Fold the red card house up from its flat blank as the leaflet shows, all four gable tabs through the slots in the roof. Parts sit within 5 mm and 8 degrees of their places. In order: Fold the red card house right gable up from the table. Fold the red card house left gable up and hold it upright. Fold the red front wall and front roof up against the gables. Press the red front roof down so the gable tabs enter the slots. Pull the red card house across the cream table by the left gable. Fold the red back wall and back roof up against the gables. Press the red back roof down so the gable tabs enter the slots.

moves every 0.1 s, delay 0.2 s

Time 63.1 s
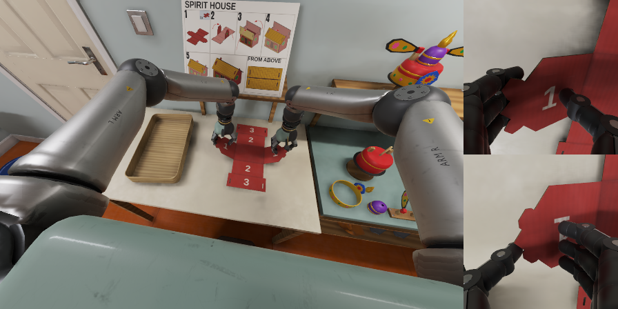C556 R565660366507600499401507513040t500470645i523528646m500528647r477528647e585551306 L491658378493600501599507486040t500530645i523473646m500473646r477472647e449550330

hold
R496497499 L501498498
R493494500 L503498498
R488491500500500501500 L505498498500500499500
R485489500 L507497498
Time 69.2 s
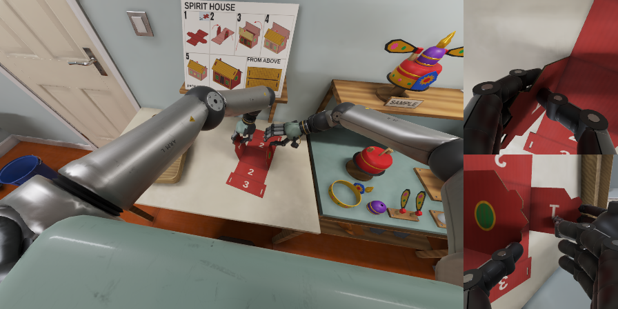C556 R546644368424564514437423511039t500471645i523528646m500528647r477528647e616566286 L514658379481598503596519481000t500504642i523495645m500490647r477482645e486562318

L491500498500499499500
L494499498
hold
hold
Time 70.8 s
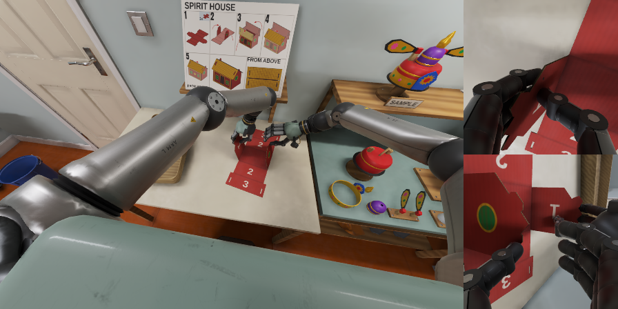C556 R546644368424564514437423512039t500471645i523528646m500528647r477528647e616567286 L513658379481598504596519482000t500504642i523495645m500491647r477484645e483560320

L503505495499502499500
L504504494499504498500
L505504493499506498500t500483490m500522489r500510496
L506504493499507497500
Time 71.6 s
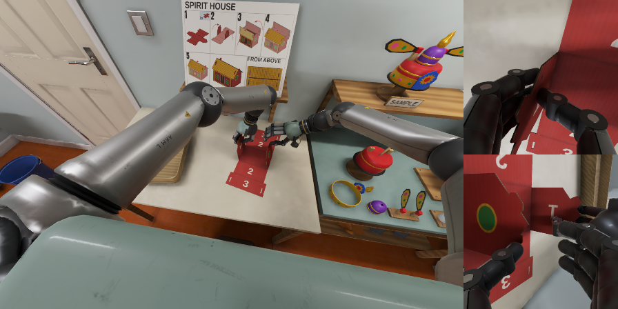C556 R546643368424564514437423512039t500471645i523528646m500528647r477528647e616566287 L517657378485599505595516472000t500503642i523492646m500491647r477486644e481557322

L502505495
L497504497i500518492r500502500
L493502499499501500500
L492501499499501501500
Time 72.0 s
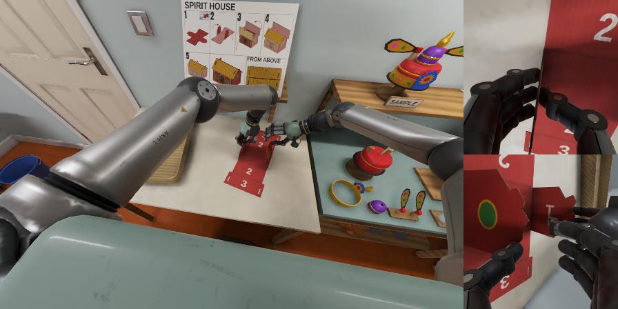C556 R546643368424564514437423512039t500471645i523528646m500528647r477528647e616566287 L519656377488599506592513464000t500504643i523492646m500491646r477488643e479555323

L494501499
Li500515493r500504498
hold
hold
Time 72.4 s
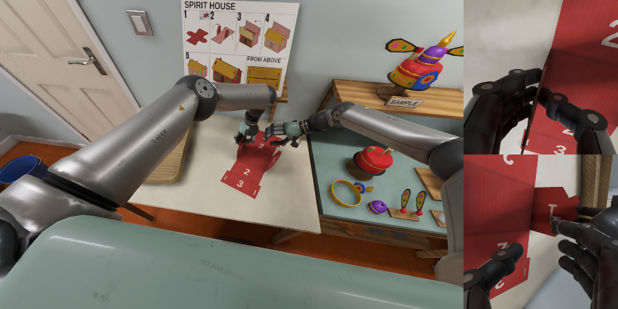C556 R546643368424564514437423512039t500471645i523528646m500528647r477528647e616566286 L517656377487599505592514464000t500504643i523494646m500491647r477486644e479555323

hold
hold
R504493495500500499500t500497500i500503500m500503500r500503500
R509488491500501497500t500493500i500506500m500507500r500506500 L498501497
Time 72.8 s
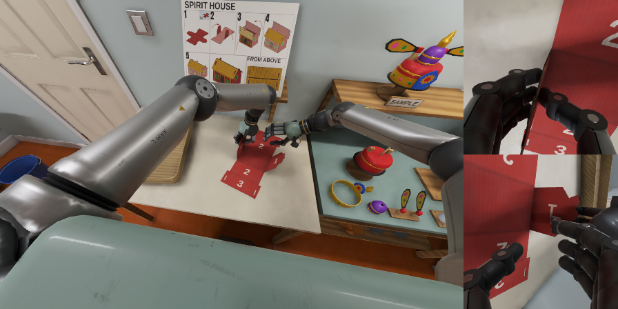C556 R546643368424564514437423512039t500471645i523528646m500528647r477528647e616566286 L517656377487599505592514463000t500504643i523494646m500491647r477486644e478555323

R514486488500502496500t500490500i500510500m500510500r500510500e513485490
R517487485499503495500t500488500i500511500m500511500r500511500 L498500497
R521491480500505495500t500488500i500512500m500512500r500512500 L496499496502500499500
R523496476502506494500t500487500i500512500m500512500r500512500 L495498494504500498500
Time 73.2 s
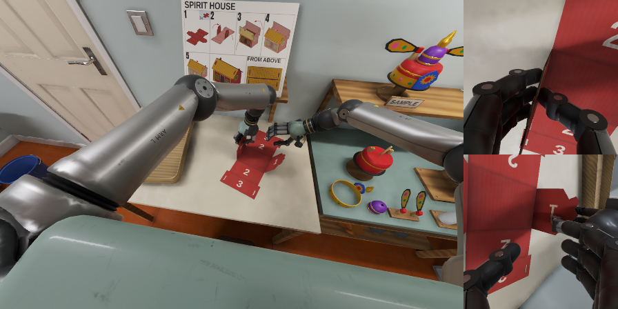C556 R551639364428567515434426513053t500464645i523534647m500535647r477534647e622561281 L517657377487599505592514463000t500504643i523494646m500491647r477486644e478555323

R524497473503506493500t500487500i500512500m500512500r500512500 L493495490508500496500e463490514
R521497473504504493500t500487500i500512500m500512500r500512500 L493491487512500493500e449490516
R520499471504502492500t500487500i500512500m500512500r500512500 L492489487516501491500e445491513
R518501470504500492500t500487499i500512499m500512499r500512499 L492490486517500490500e453493508
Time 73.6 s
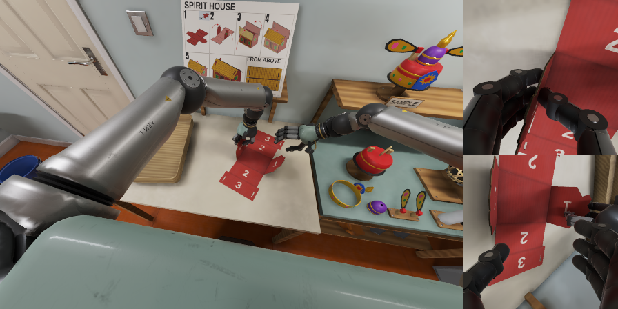C556 R561637354436573523429432517080t500451645i523548647m500548647r477548647e632558267 L515655374491599514593513465000t500504643i523495646m500491647r477485644e462549328

R517504467504499491500t500489499i500510499m500510499r500510499 L492493484516500490500e460494504
R515505465505499490500i500507500 L492495483516500490500
R509503469505499490500 L491496483516500490500t500483491m500523488r500506498
R502505472504498491500 L490498483516500491500
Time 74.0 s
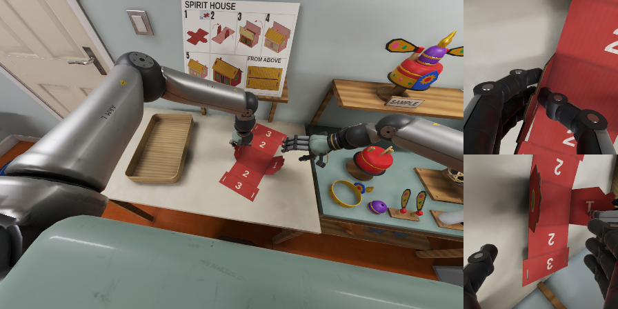C556 R570638341446579528421441513106t500438645i523562646m500562647r477562647e639556253 L513651369505593537594508467000t500504643i523494646m500491647r477485644e444546331

R493506476505497490500 L489499483517500491500
R487508478505497490500 L490500484516500491500
R482511477505495490500e499501503 L492500488511500493500
R479514474505492489500e497500509 L495500493506500497500
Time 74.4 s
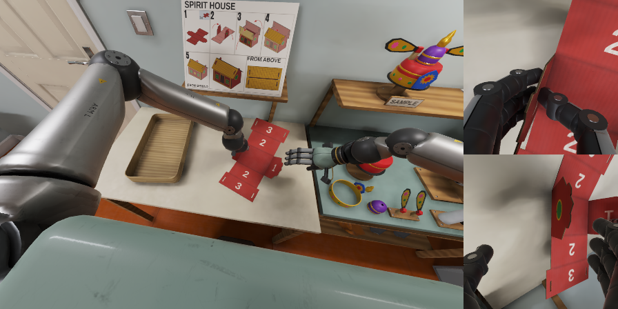C556 R569641330457584533412452506111t500435645i523564647m500563646r477563646e641556247 L509649363517579558595503468000t500504643i523495646m500491647r477485644e434548331

R476516473505490488500e496503514 L499501500500499501500
R476517473505490488500 L502502506493498504500
R478517475504491490500 L503502511487496506500
R479516478504492491500 L504502513484496508500
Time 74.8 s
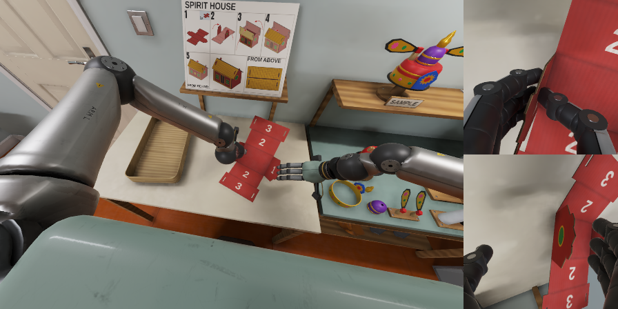C556 R561647319467588535406467492111t500435645i523564647m500563646r477563646e640558252 L508650362519576562595502469000t500504643i523495646m500491647r477485644e435549331

R481514483503493492500 L504503513484496509500
R483514484503495493500 L503503513484495508500
R483514487502496493500 L502503513484495508500
R484513489502497494500 L501503513484495507500
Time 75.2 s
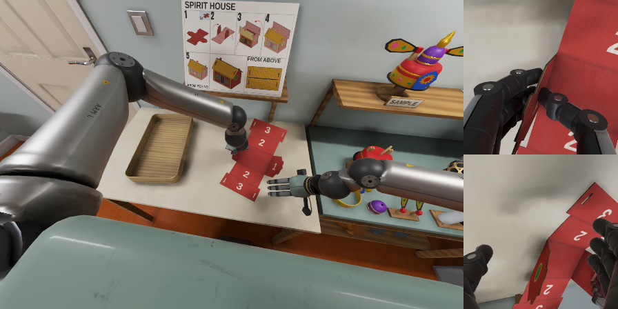C556 R553654310474590536404481480111t500435645i523564647m500563646r477563646e636563260 L510651367505590544596507474000t500504643i523495646m500491647r477485644e443548331

R483513492502498494500 L501504513484495507500
R483513494502499495500 L500506512484496506500e539507495
R482513495501499495500 L499507511485496506500
R482514496501499494500 L499506510487496505500
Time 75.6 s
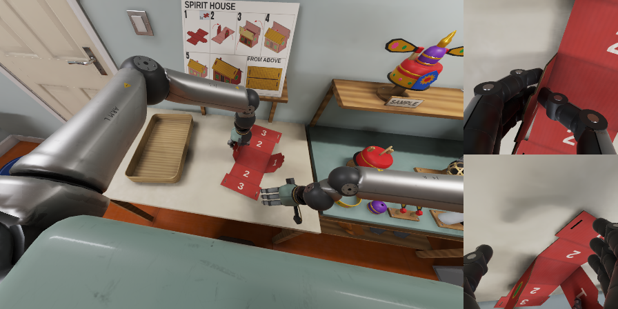C556 R546661306481591538403490476111t500435645i523564647m500563646r477563646e629568270 L511653372493598520597511479000t500504643i523495646m500491647r477485644e457550330

R482513497501499495500 L500506506491497503500t500484492m500523487
R484510498501500496500e476510524 L499506503
R487507498501500497500e480506519 L498505500
R492504499 L498506499
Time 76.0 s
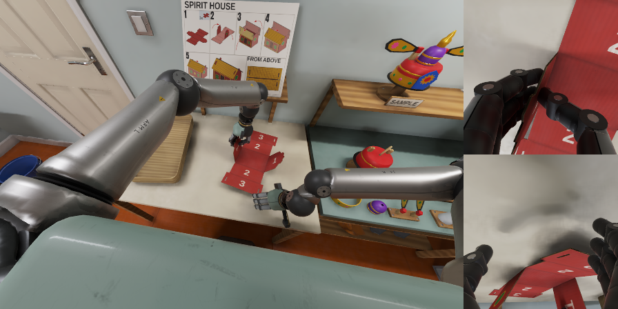C556 R539667305487591539403497475111t500435645i523564647m500563646r477563646e618574282 L511656375487599503597514482000t500504643i523495645m500491647r477485644e470555326

R496502499500500499500
R499501500 L500506498
hold
hold
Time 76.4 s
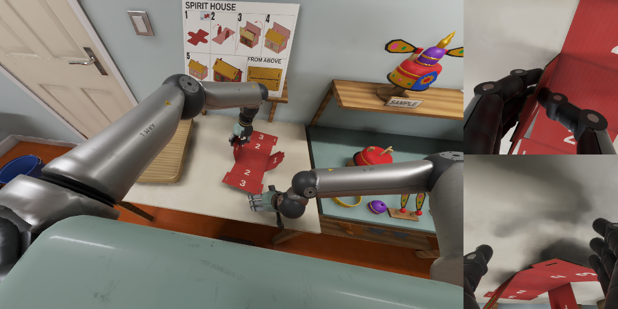C556 R537669305489591539403500474111t500435645i523564647m500563646r477563646e615575286 L511657376487599503597514482000t500504642i523495645m500491647r477484644e471556326

hold
R499499500
R497500500500502500500 L500506497t500485493m500524486r500508497
R492503501500505500500 L502507497
R490504503500506500500 L503508496
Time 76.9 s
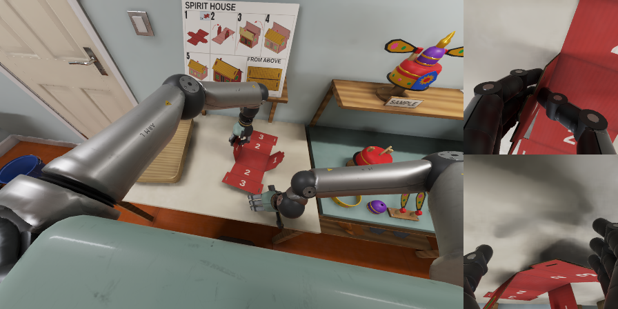C556 R536669305490591540403500476111t500435645i523564647m500563646r477563646e615576286 L511657376486599504597514482000t500504642i523495645m500491647r477484644e471556327

R489504505500506500500 L504508495t500479486i500512494m500517493r500507498
R493501508500504500500 L503509495499500500500
R500496513501502501500 L502509496
R506489515502501504500
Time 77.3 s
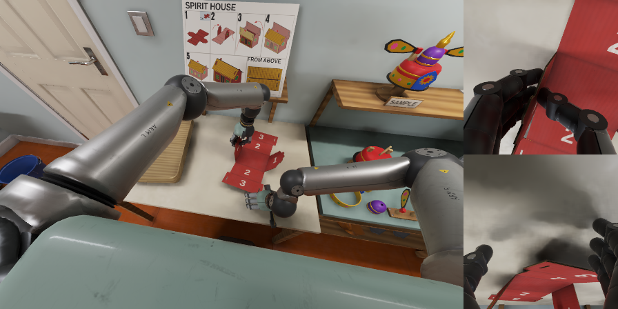C556 R533671308493591540401500483111t500435645i523564647m500563646r477563646e608578290 L512657375486599503597514482000t500502641i523494646m500490647r477484645e473557326

R507484515503500506500
R506481514504500508500
R506480514505500509500e531487474
R507481516506501510500r500499501e531489470
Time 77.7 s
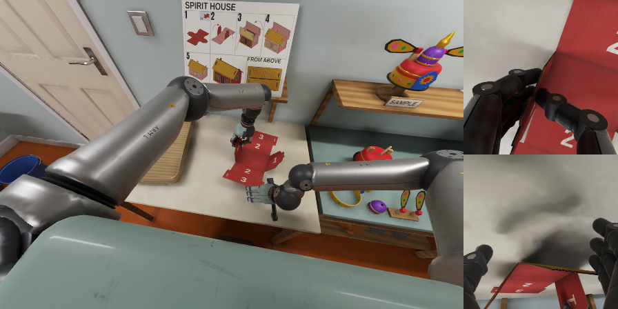C556 R535665314486589544402492484111t500435645i523564647m500563646r477565646e617574284 L513657375486599503597515482000t500502641i523494646m500489647r477483645e474557325

R507483517505501511500
R508484518504500512500
R508486520503499513500
R510489522503499513500
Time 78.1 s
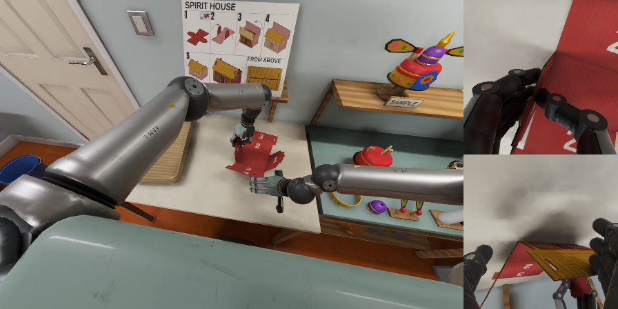C556 R538657321473582550404479484111t500435644i523564647m500563646r477565647e629570271 L513657375486599503597515482000t500502640i523493646m500489647r477483645e474557325

R511491523503498512500
R509493521503498509500
R506495518502498506500
R498496517502499503500r500498500
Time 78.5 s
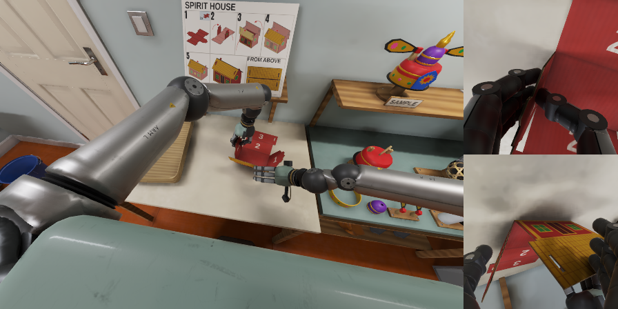C556 R542653331459575553409464480111t500434644i523564647m500563646r477564647e634569262 L512657375486599503597515482000t500502640i523493646m500489647r477483645e473557326

R488497516e491500517
R480498516502500498500r500499500
R477498517503501497500
R481498516503501496500
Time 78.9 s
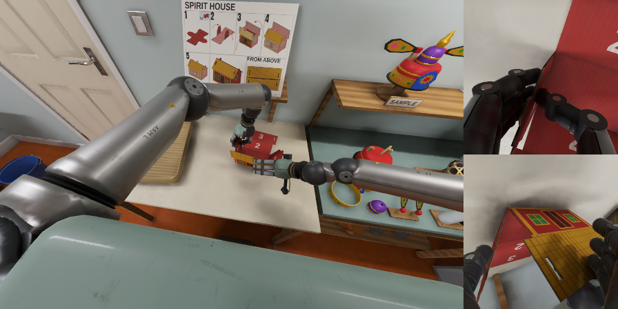C556 R538652338457572554410463478112t500434644i523564647m500563646r477563647e632569267 L512657375486599503597515482000t500502640i523493646m500489647r477483645e473557326

R490499513502500496500
R499499514502498497500
R506501516501496497500r500501500
R508502516500495497500
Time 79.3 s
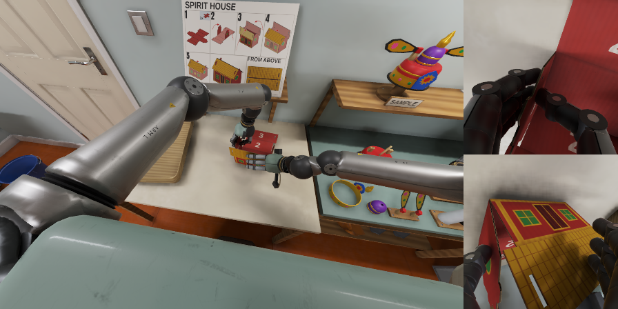C556 R534652344461572557408469476112t500434644i523564647m500563646r477563647e627570274 L513657375486599503597515482000t500501640i523493646m500489647r477483645e474557325

R507503513500496498500
R506505510500497499500
R505507508500497499500
R504506506r500499500
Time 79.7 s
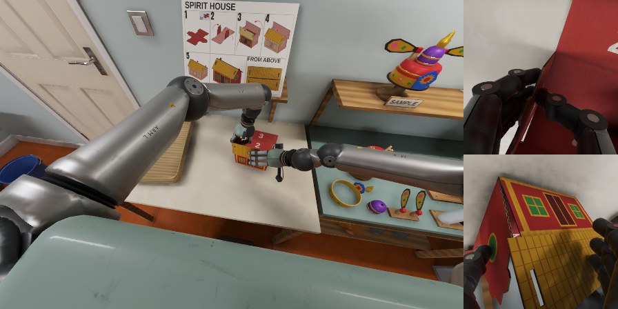C556 R537653350459573554409471470112t500434644i523564647m500563646r477565647e626569275 L513657375486599503597515482000t500501640i523493646m500489647r477483645e474557325

R503505505500499499500r500497500e498499503
R502504504e498497504
Rr500494501
Rr500493502
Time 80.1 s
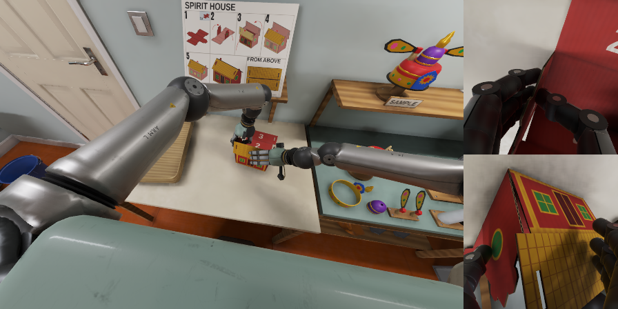C556 R539655352458573553410472468112t500434644i523564647m500563646r477568645e626569276 L513657375486599503597515482000t500502640i523493646m500489647r477483645e474557325

Rr500492502
Rr500491503
R500500501500500500500
R500501502500499499500r500490503
R501501503500498499500
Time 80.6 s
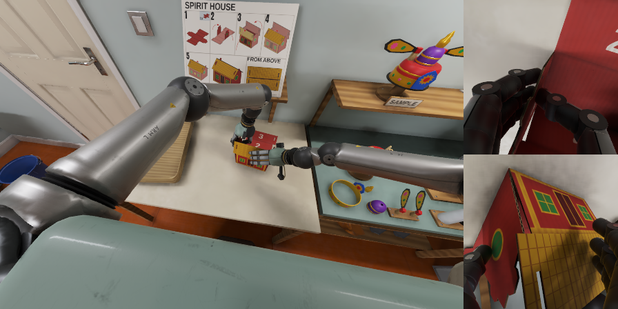C556 R539655352458573553410472467112t500434644i523564647m500563646r477567645e626569276 L513657375486599503597515482000t500502640i523493646m500489647r477483645e474557326

R502501505500498499500t500500501r500490503 L499508497
R502502505500498500500r500490502
R500501505500498500500t500501501r500490502
R500501504500498499500 L500507496
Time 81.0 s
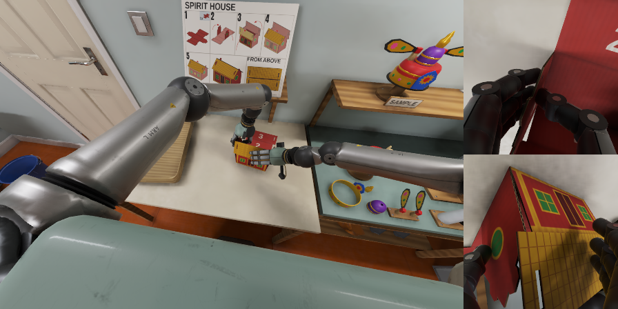C556 R540656353456573552411472464113t500433644i523564647m500563646r477565646e626569276 L513657375486599503597515482000t500501640i523493646m500489647r477483645e474557325

Rt500503501 L501507496
L501507496
Rt500504501 L502507495
L503507495
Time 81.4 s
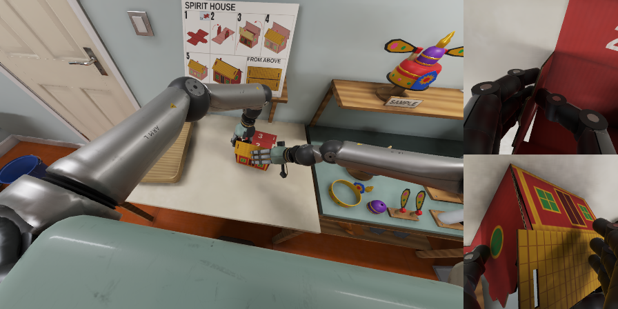C556 R540656354455573551412472462114t500432645i523564647m500563646r477564646e626568276 L513657375486599503597515483000t500501640i523492646m500489647r477484645e474557325

L503507495
R499501502t500505501 L503508495
hold
Rt500505501
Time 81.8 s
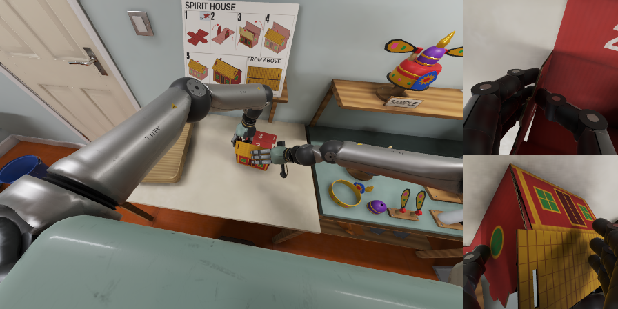C556 R540656354455573551412472462113t500433645i523564647m500563646r477564646e626568276 L514657375485599504597515483000t500501640i523492646m500489648r477484645e475557325

Rt500505501
L500507496
R498501502 L499507496
Rt500505501 L499507497
R499501502r500491503 L499507497
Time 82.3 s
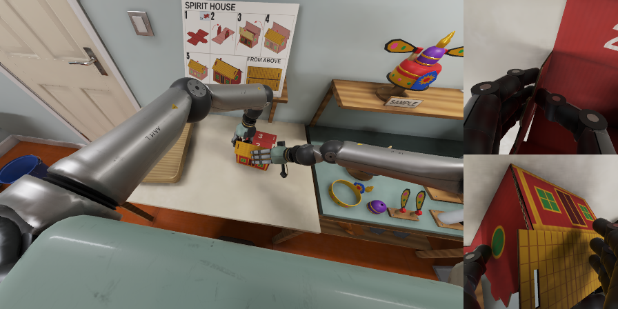C556 R540656354455573551412472462112t500434645i523564647m500563646r477565646e626568276 L514657375485599504597515483000t500501640i523492646m500489648r477484645e475557325

Rr500490503
R499501503
hold
L500508496
Rr500488503
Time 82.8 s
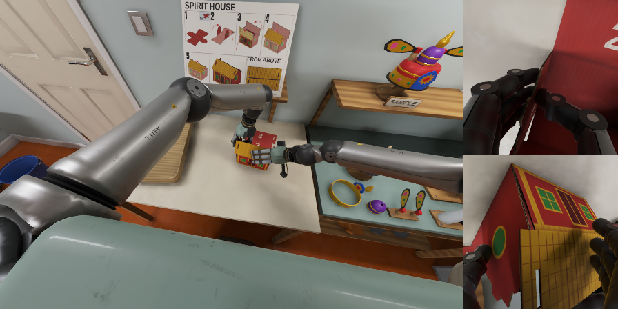C556 R540656355454573551412472461111t500435645i523564647m500563646r477566646e626568276 L513657375486599503597515483000t500501640i523492646m500489648r477484645e475557325

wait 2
R498500502499500499500t500503501r500487502
hold
R497499501500499499500 L500507496
L501507496
L502507496
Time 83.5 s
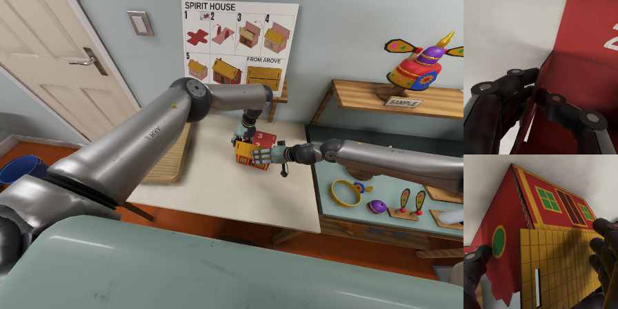C556 R540656355454573550412472461112t500434645i523564647m500563646r477564646e626568276 L514657375486599504597515483000t500501640i523492646m500489648r477484645e475557325

L502507495
L503507495
L503507495
Rt500505501 L504507495
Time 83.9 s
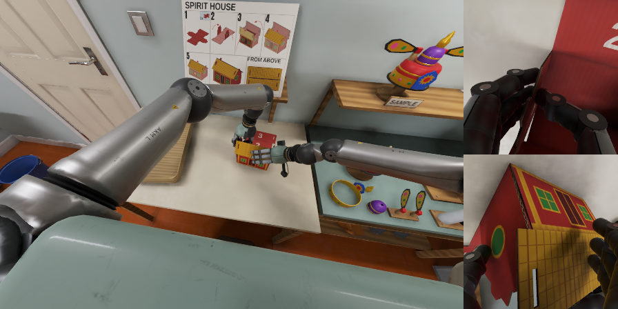C556 R540656355454573550413472460112t500434645i523564647m500563646r477563646e626568276 L514657375485599504597515483000t500501640i523492646m500489648r477484645e475557325

Rr500490503
R499500502 L503508495
R499500502r500492502
Rt500503501
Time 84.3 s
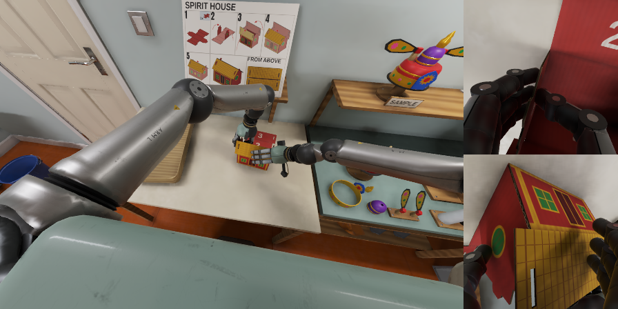C556 R540656355454573550413472460111t500435645i523564647m500563646r477561647e626568276 L515657374485599503597515483000t500501640i523492646m500489648r477484645e476558324

Rt500502501r500494501 L499507496
R499500502r500495501 L498507497
Rt500501500 L497508497
Rr500496501
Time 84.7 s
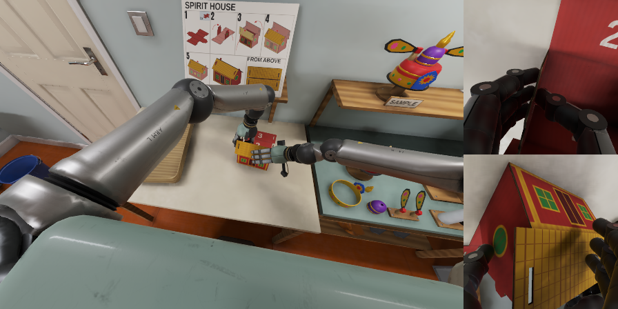C556 R540656355454573550413473460109t500437646i523564647m500563646r477561648e626568276 L515657374485599503597515483000t500501640i523492646m500489648r477484645e476557324

R499501502
Rt500499500r500497500
R499501502
Rr500497500 L499508496
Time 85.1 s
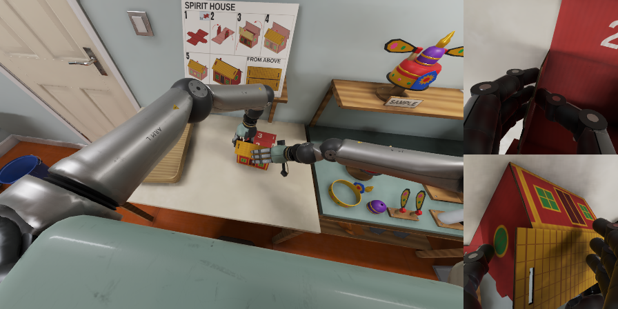C556 R540656355454573550413473460109t500437645i523564647m500563646r477562647e626568277 L515657375486599503597515483000t500501640i523492646m500489648r477484645e476557325

Rt500499500r500497501
Rr500497501
hold
Rr500497501
Rr500498501
R500501501499501500500
hold
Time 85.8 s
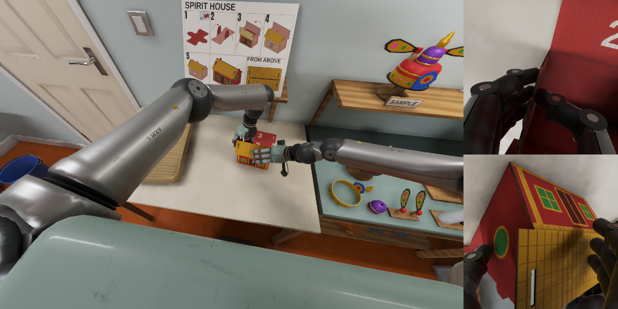C556 R540656355454573550413473459111t500435645i523564647m500563646r477563647e625568277 L515657374486599503597515483000t500501640i523492646m500489648r477484645e475557325

R500501502
R500502502500502499500
R500502503
R499502503r500495501
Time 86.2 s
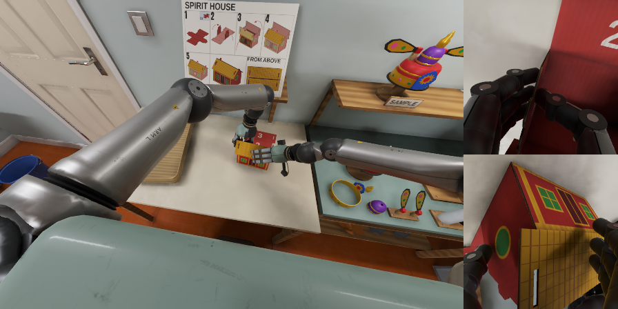C556 R541656356454573550413472460111t500435645i523564647m500563646r477566646e625568277 L515657374486599503597515483000t500501640i523492646m500489648r477484645e475557325

R499501503
R499501503r500493502
Rr500492502
hold
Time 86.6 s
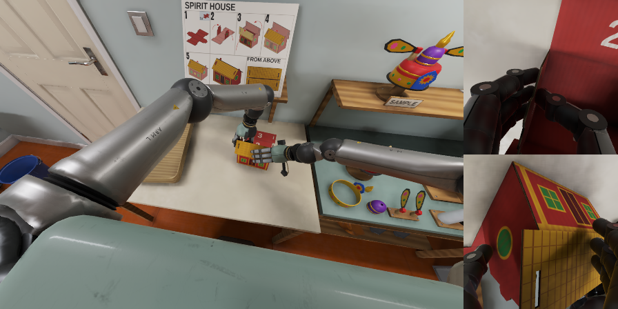C556 R541657356454573550413472460111t500435645i523564647m500563646r477567646e625569277 L515657375486599503597515483000t500501640i523492646m500489648r477484645e476557325

Rr500491503
Rr500490503
L499508496499501498500
Rr500489503 L499507496498500495500
L498508496497500493500
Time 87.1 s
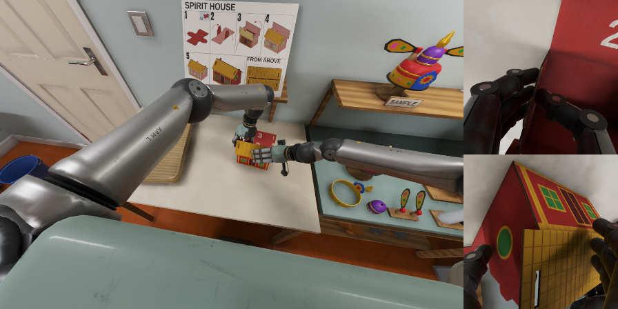C556 R541657356454573550413472460111t500435645i523564647m500563646r477566646e625569277 L515657375486599503597514482000t500501640i523491646m500489648r477484645e475557325

L498507496497501492500
L498507496497501492500
Rr500493501 L499507496498500493500
Rr500494501 L499507496
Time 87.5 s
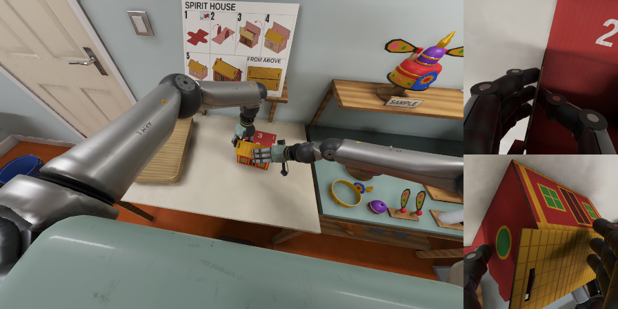C556 R541657357454573550412472460111t500435645i523564647m500563646r477562647e625569277 L515657374496600500598504482000t500502641i523491646m500489648r477484644e467556328

hold
Rr500496500
hold
hold
R500501502r500497501
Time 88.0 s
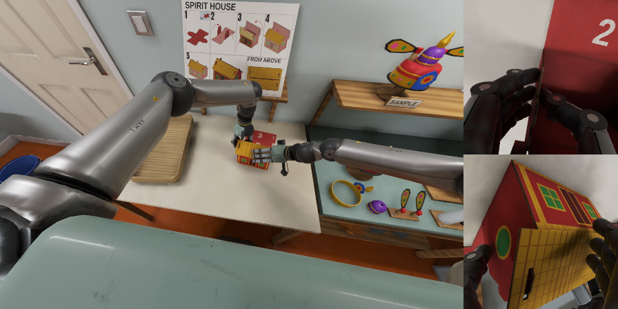C556 R541657356454573550412472461111t500435645i523564647m500563646r477562647e625569277 L515657374499600500598501483000t500502641i523491646m500489648r477484644e465556328

R500503503r500497501 L499507496499501499500
R501504504
R501506505r500496501
R501506506
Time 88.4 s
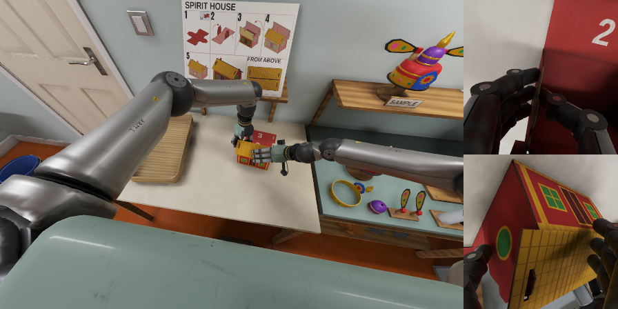C556 R541657357454573550412472460112t500435645i523564647m500564646r477564646e625569277 L515657374499600500598501482000t500502641i523491646m500489648r477484644e464556329

R501506505
Rm500496502
R500505504m500494502r500490503
hold
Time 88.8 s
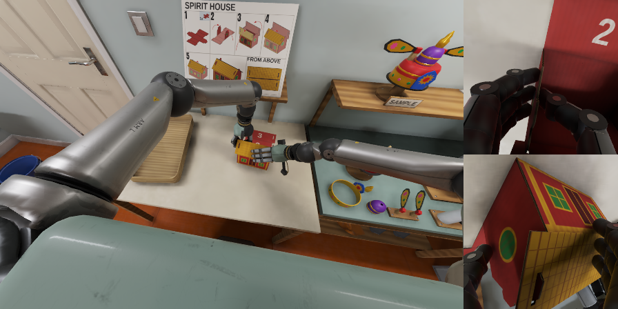C556 R542658358453573550413471459116t500435645i523564647m500568645r477568645e625570277 L514657375499600500598501482000t500502641i523491646m500489648r477484644e464556329

Rm500492503r500488504
R499504502t500499500m500491503
R499500500m500490503r500487504
R499496497m500490503r500487504
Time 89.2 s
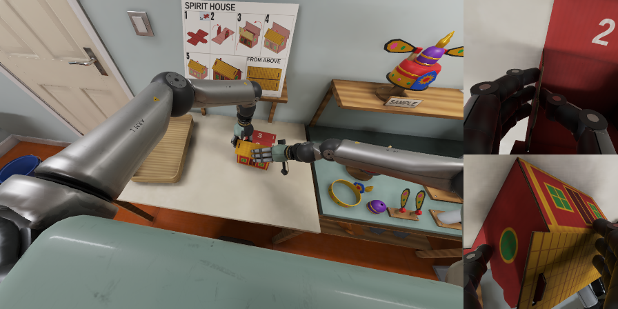C556 R542658359452572550414471459116t500435645i523564647m500568645r477568645e625570277 L514657375499600500598501482000t500502641i523491646m500489648r477485644e464556329

R501492496m500491502r500488503
R504488496
R507487495r500493501 L499506496500501502500
R509488493m500503499r500498500 L499504497500501505500
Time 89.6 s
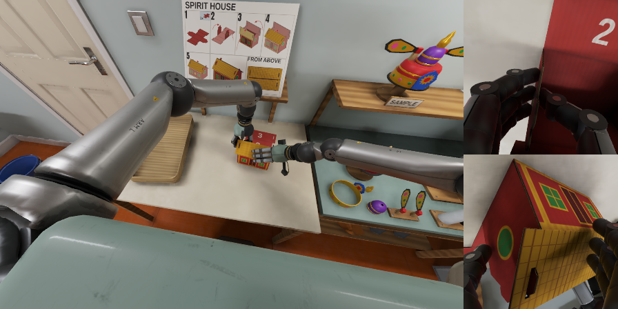C556 R542656357454573550412472460109t500434645i523564647m500560648r477559648e626568275 L515657374499600500598501482000t500502641i523491646m500489648r477485644e465556328

R515491490499497500500m500505499r500507498 L499502497501500506500
R521493487498493501500m500505499r500509498e512489485 L499500496502500506500
R526495486497488501500r500508498e511487486 L496499492502500504500
R528496484496484501500m500502499 L495497488503500502500
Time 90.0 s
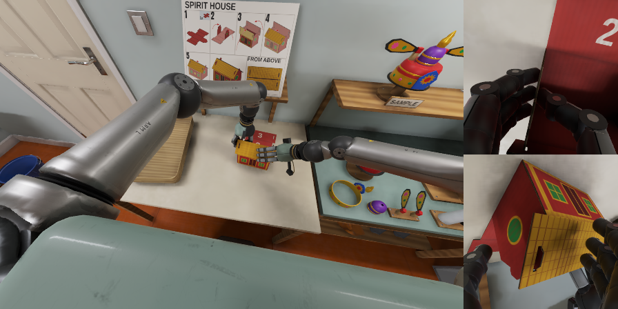C556 R548652353453574548413472459110t500434645i523564647m500561647r477558648e631564269 L514657374491600501598509482000t500502641i523492646m500489648r477484645e471556326

R528497485495482501500 L491496483504499500500i500513494r500509497
R525498486494483501500 L491496478504499499500
R523499488494483501500 L489496473504500499500
R520498490494482501500 L488496469504500499500
